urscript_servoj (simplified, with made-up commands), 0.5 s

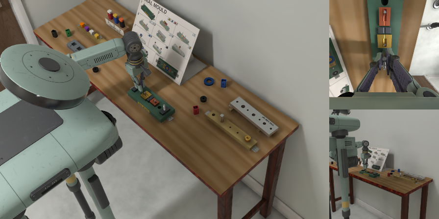R joints -94 98 81 116 79 95 67, 579 247 74, -1 0 -100, -100 0 1, 9. Torso joints 590. Base. Camera -108 -880 1437, 37 53 -76, 75 -66 -9
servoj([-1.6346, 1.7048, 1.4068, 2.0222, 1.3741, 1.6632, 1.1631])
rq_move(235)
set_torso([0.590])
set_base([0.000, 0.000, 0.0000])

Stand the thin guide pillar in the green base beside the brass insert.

servoj([-1.6348, 1.6905, 1.4299, 2.0282, 1.3965, 1.6487, 1.1621])
rq_move(255)
set_base([0.000, 0.000, -0.0002])
